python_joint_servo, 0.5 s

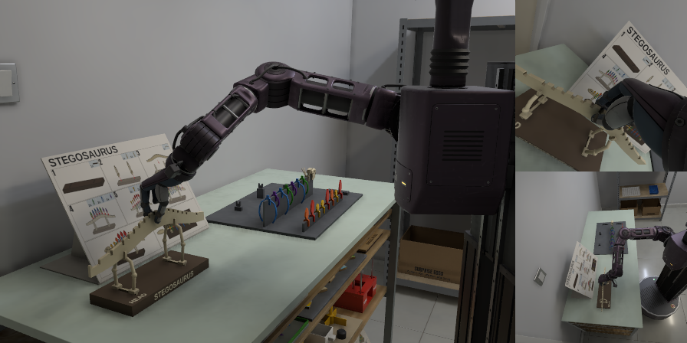R joints 105 18 -122 86 62 -68 105, 616 -73 148, 8 -1 -100, 90 -43 8, 2, tips 13 31 104, 20 45 106, 6 45 106, -9 36 47, -18 35 43. Torso joints 665. Base. Camera 359 913 474, 4 -97 -22, -100 -4 0
arm.servo_j([1.836, 0.315, -2.128, 1.509, 1.083, -1.184, 1.841])
arm.gripper.move(0.002)
arm.move_thumb(0.013, 0.031, 0.104)
arm.move_index(0.020, 0.045, 0.106)
arm.move_middle(0.006, 0.045, 0.106)
arm.move_ring(-0.009, 0.036, 0.047)
arm.move_little(-0.018, 0.035, 0.043)
torso.move(0.665)
base.move(0.000, 0.000, 0.000)

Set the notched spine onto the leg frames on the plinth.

arm.servo_j([1.835, 0.315, -2.128, 1.509, 1.082, -1.183, 1.842])
arm.gripper.move(0.022)
arm.move_thumb(0.013, 0.023, 0.104)
arm.move_index(0.020, 0.056, 0.105)
arm.move_middle(0.006, 0.056, 0.106)
arm.move_ring(-0.008, 0.034, 0.052)
arm.move_little(-0.018, 0.034, 0.046)
